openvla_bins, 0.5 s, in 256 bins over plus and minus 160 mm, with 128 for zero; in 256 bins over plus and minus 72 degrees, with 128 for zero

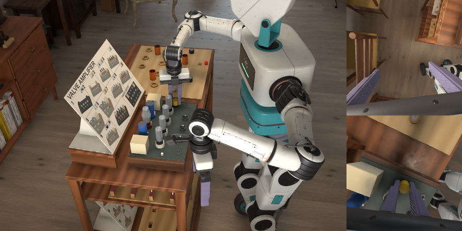R 10 -64 1841, 4 76 65, 100 -8 4, 24. L 86 215 1260, 4 76 65, -13 -64 76, 128. Base. Camera 1233, -4 -76 -65

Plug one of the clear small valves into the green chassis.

128 128 128 128 128 128 70 128 128 128 128 128 128 255 128 128 128
